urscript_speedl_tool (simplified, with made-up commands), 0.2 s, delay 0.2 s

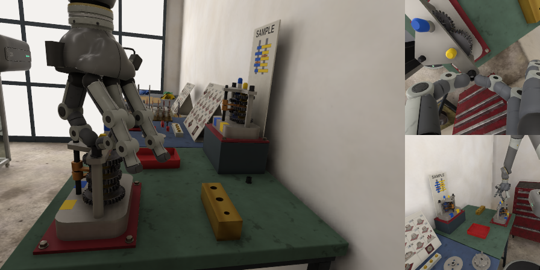R -163 127 376, 2 100 -1, 87 -2 -49, 7, tips 0 -17 158, 30 110 169, 0 14 161, -30 110 167. Base. Camera 300, 2 25 97, 100 -8 0

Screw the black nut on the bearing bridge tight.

speedl(in_tool([-0.001, 0.002, -0.001, 0.00, 0.04, -1.78]), a=5)
rq_move(233)
set_thumb([0.000, -0.015, -0.001])
set_index([0.000, -0.015, 0.009])
set_middle([0.000, 0.012, 0.000])
set_ring([0.000, 0.000, 0.000])
set_base([0.000, 0.000, 0.00])
